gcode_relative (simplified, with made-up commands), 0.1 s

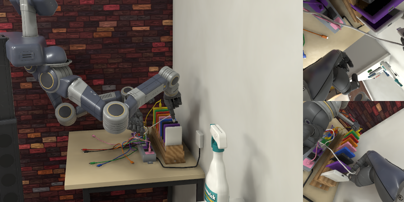R 578 -242 210, 23 -5 -97, 36 93 4, 0, tips 15 37 124, 16 54 126, 7 45 63, -10 43 56, -22 41 51. L 426 -247 192, -21 -96 18, 0 19 98, 9, tips 17 -30 106, 17 -65 108, 6 -43 74, -10 -40 66, -22 -39 59. Base. Camera -228 -1751 739, 41 88 -26, 91 -42 -1

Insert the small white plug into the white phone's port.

T1 G91 G1 X-0.1 Y0.4 Z-2.6
